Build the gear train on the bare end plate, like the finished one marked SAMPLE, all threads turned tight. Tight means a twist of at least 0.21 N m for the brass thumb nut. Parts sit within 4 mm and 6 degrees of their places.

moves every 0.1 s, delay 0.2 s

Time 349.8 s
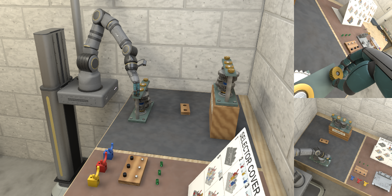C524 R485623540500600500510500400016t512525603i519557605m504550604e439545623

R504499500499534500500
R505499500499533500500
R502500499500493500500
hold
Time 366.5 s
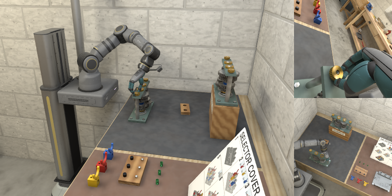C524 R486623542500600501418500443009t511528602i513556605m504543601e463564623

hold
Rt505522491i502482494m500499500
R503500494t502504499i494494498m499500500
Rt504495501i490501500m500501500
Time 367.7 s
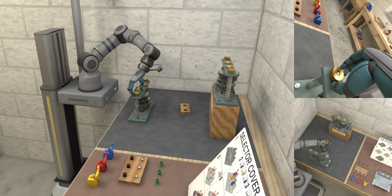C524 R486623540500600501418500443039t513514603i515568605m504563604e464565622

Ri503497500m501496501
R500497499i503497500
R500487499
R499476500t500496500i501504500m500504500
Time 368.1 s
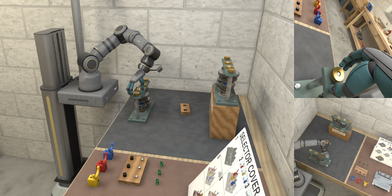C524 R486623540500600501418500443042t513513604i519566605m505567605e463564622

R493463504t500490500i500510500m500510500
R486456509
R476456516
R471462520
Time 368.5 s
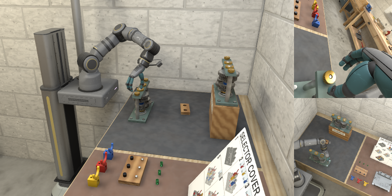C524 R484613542500600500418500443055t513506605i520574605m505574605e460561623

R472471519500500500500
R478479514
R487488508
hold
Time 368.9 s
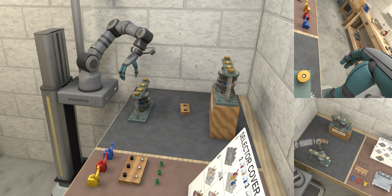C524 R475602548501600500418501443060t513503604i520576605m505576605e451556630

hold
hold
R501497498500496500500
R504495496500491500500t500503500i500497500m500497500
R508497493500485500500t500509500i500491500m500492500
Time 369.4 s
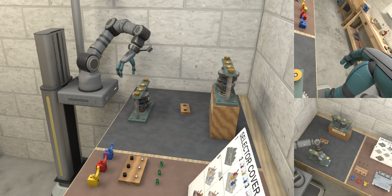C524 R474601549500600500418500442060t513503604i520576605m505576605e450556631

R512502490500481500500t500505500i500497500m500498500
R515508489500478500500t501518499i500491500m500492499
R515511488500477500500t500502500i500497500m500497500
R515513488500476500500t500503500i500495500m500495500
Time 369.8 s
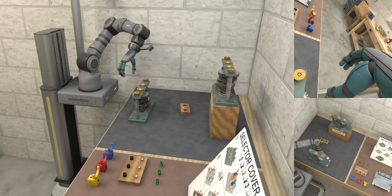C524 R476600547500600501429500430049t513509605i520570605m505571605e447554631

R514514489500476500500t500508499i500495500m500495500
R514515490500476500500t501523494i499488498m500489497
R513516490499477499500t500503500i500498500m500498500
R512518491499477499500t499492501i500503500m500502501
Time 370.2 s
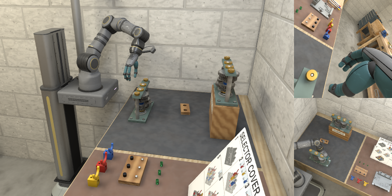C524 R481605543500600501450500413035t513517604i520564605m505565605e445551629

R510519492499476499500
R509520493500476500500
R507520494500476500500m500501500
R506521495500477500500
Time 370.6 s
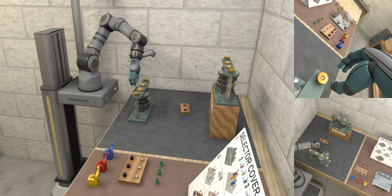C524 R485611540500600500479500402037t512515604i520564605m505565606e441548627

R504521497500479499500
R502523498500484499500
R501523499500490500500
R500517499
